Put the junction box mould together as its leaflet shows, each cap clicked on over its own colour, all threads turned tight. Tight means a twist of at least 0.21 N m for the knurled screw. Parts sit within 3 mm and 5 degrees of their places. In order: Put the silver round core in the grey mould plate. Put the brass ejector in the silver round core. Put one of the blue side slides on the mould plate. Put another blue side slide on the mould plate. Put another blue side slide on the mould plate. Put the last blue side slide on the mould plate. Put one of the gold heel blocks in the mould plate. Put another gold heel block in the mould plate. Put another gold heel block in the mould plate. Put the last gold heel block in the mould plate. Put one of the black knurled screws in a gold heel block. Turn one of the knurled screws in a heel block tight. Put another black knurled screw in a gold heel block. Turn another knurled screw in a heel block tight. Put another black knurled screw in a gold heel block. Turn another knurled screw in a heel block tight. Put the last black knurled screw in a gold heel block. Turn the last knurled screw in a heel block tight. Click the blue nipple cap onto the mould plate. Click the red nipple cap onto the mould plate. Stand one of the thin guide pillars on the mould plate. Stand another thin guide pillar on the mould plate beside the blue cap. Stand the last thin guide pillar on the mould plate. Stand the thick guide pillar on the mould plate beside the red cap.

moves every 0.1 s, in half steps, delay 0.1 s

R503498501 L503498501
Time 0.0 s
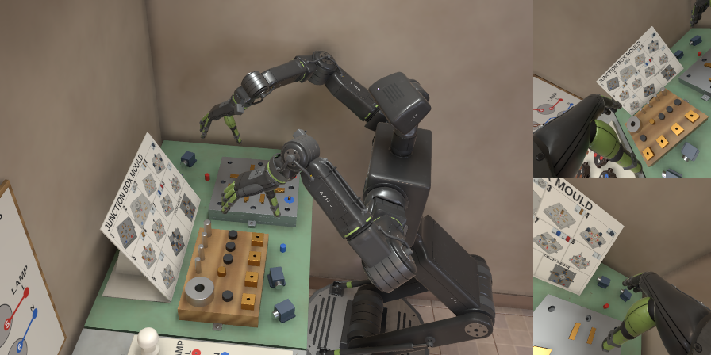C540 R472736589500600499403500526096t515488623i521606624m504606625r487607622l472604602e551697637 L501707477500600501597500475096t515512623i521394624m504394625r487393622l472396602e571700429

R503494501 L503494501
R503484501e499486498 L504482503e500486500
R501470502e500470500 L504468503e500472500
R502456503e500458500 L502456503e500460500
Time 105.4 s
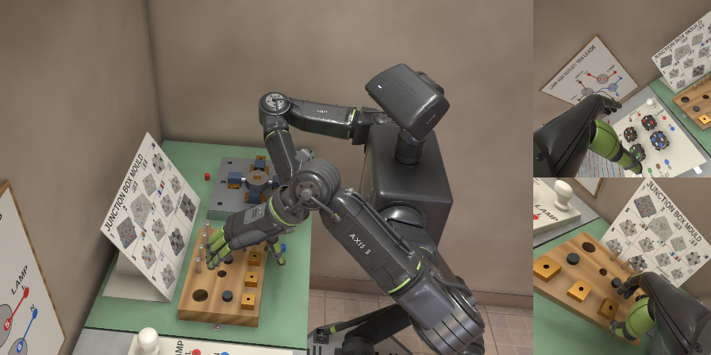C540 R502766499501600500401501510048t515516624i524578626m506579626r490540566l479539560e513699570 L500673408500600501600500491096t515512623i521394624m504394625r487393622l472396602e577666372

R502508499
hold
hold
hold
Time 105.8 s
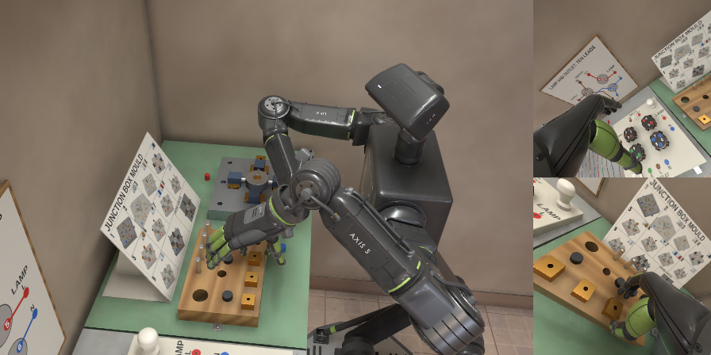C540 R502768499501600500400501510048t515516624i524578626m506579626r490540566l479539560e513700569 L500673408500600501600500491096t515512623i521394624m504394625r487393622l472396602e577666372

hold
hold
hold
R504498503
R505498504
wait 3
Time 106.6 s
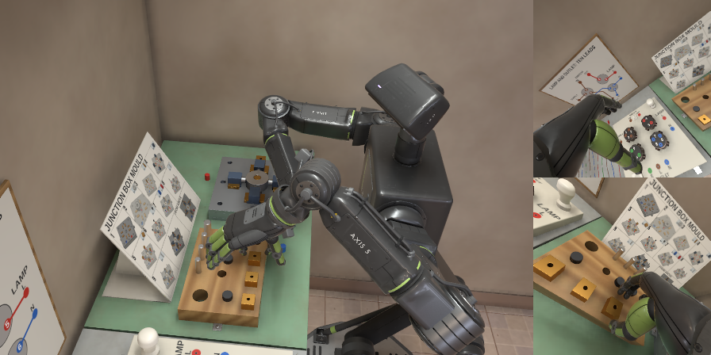C540 R502768499501600500400501510048t515516624i524578626m506579626r490540566l479539560e513700570 L500673408500600501600500491096t515512623i521394624m504394625r487393622l472396602e577666372

R501510502
R499520503498498501500
R499526503
R501524502
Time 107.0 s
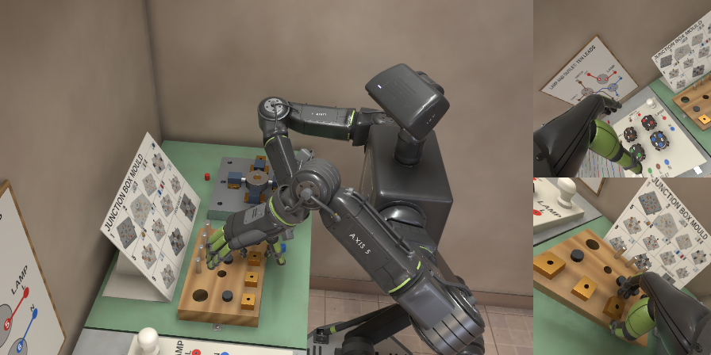C540 R502771499500600499400500509048t515516624i524578626m506579626r490540566l479539560e513702570 L500673408500600501600500491096t515512623i521394624m504394625r487393622l472396602e577666372

R503516501
hold
hold
hold
Rt500512500i500488500m500488500
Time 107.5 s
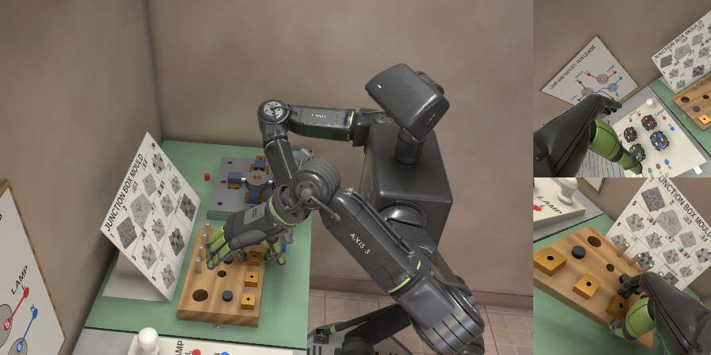C540 R502774499500600499400500509048t515516624i524578626m506579626r490540566l479539560e513704569 L500673408500600501600500491096t515512623i521394624m504394625r487393622l472396602e577666372

hold
Rt500511500i500488500m500488500
Rt501500500i499498499m500498499
Rt501511497i499494498m500495497r500501498l500500499
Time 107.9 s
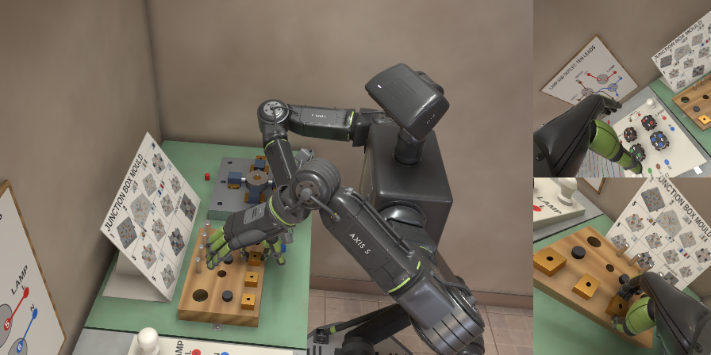C540 R502774499500600499400500509031t515523625i524569626m506569626r490540566l479539560e513704569 L500673408500600501600500491096t515512623i521394624m504394625r487393622l472396602e577666372

Rt502522493i498489496m500490495r500500497l501500497
Rt503527491i498486496m500487495r500500497
Rr500500497l501501497
Rt502526491i498484496m499485495r500500497
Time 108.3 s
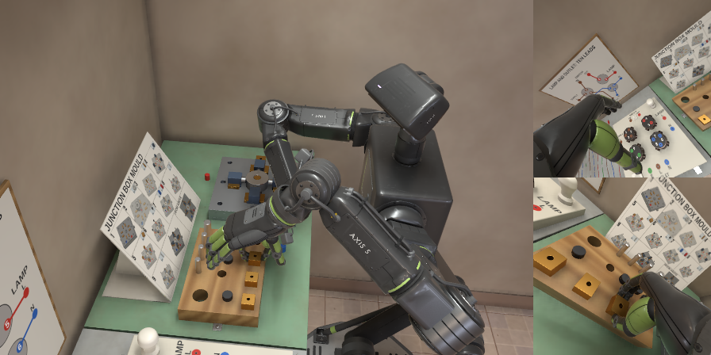C540 R502774499500600499400500509028t515526624i524569625m507569625r490540563l479539557e513704569 L500673408500600501600500491096t515512623i521394624m504394625r487393622l472396602e577666372

Rr500500497l500500498
Rr500500497l500500498
hold
Rr500501497l500501498
R504486503
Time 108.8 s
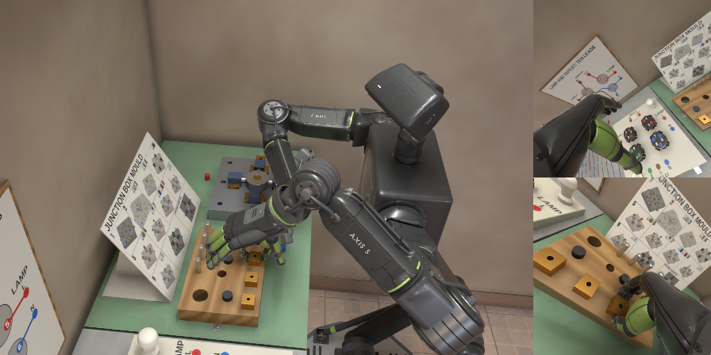C540 R502774499500600499400500509028t515526624i524569626m506569625r491540559l479540554e513704569 L500673408500600501600500491096t515512623i521394624m504394625r487393622l472396602e577666372

R504468503500502500500
R502454508500514500500r499501499l500501499
R503452521501532502500
R501458534501552502500
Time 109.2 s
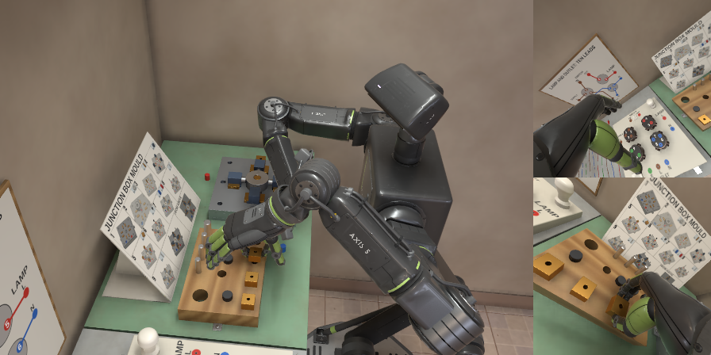C540 R502769500500600499401500513028t515525624i524568626m506568625r490541557l479541552e513701570 L500673408500600501600500491096t515512623i521394624m504394625r487393622l472396602e577666372

R499470544500568500500t503527491m500486495r500501499l500501499e497478483
R498480549500576500500e499446473
R497482552501580502500e502420471
R498480549501580502500e506426474
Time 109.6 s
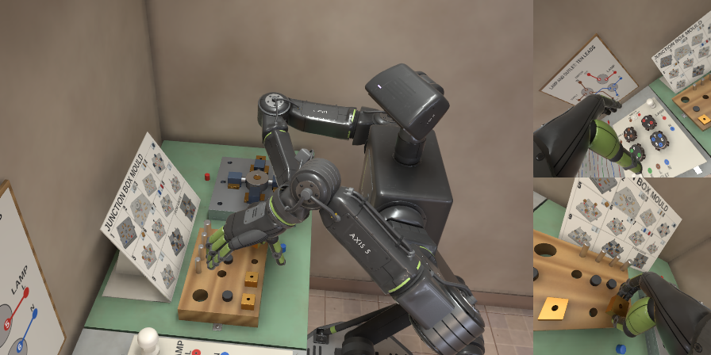C540 R502762508500600499417500556028t515525624i524568626m507568626r490542556l478542551e513695567 L500673408500600501600500491096t515512623i521394624m504394625r487393622l472396602e577666372

R499482551500580500500e508446482
R499482551500580500500e507466496
R499482551500580500500e507472505
R499484551500580500500e507482512
